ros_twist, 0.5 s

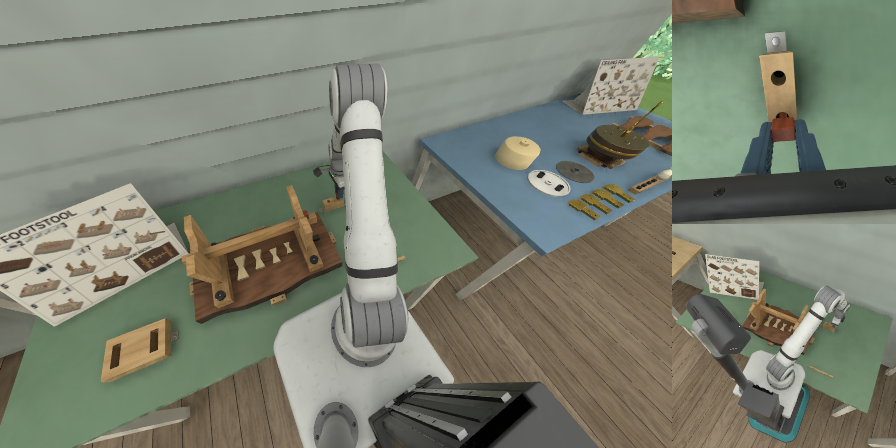R 577 -202 74, 1 0 -100, 100 -7 1, 21. Base. Camera -10 116 777, 52 -27 -81, -46 -89 0

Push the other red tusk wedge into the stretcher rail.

twist: {linear: {x: 0.003, y: 0.110, z: 0.145}, angular: {x: 0.00, y: 0.00, z: -0.54}}
gripper: {position: 0.000}
cmd_vel: {linear: {x: 0.000, y: 0.000}, angular: {z: 0.000}}
